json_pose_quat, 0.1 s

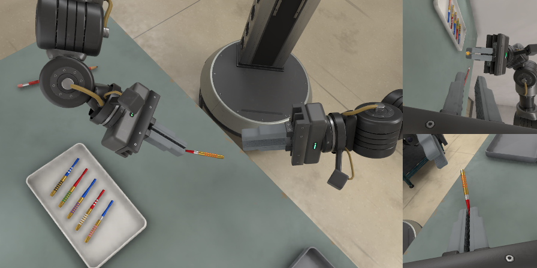R 660 -372 114, 22 82 -53, 97 -22 6, 3. L 646 -249 140, 6 -97 -25, -27 -26 93, 16. Camera 875 -381 636, -42 9 -90, -4 99 11
{"right": {"position": [0.660, -0.372, 0.114], "rotation": [0.283, -0.673, -0.557, -0.394], "gripper": 0.003}, "left": {"position": [0.646, -0.249, 0.140], "rotation": [0.601, 0.787, -0.090, 0.109], "gripper": 0.016}}

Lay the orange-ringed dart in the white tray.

{"right": {"position": [0.676, -0.397, 0.110], "rotation": [0.229, -0.768, -0.436, -0.411], "gripper": 0.000}, "left": {"position": [0.645, -0.249, 0.140]}}
